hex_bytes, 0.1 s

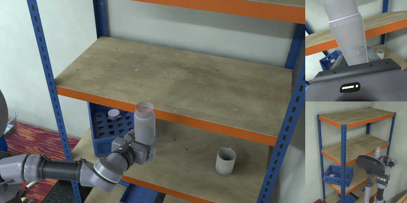R -17 764 803, 43 24 87, 90 1 -44, 67. Camera 1150, 0 62 79, 100 0 0

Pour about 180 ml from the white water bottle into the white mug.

6FB84D8728097FE8227AC
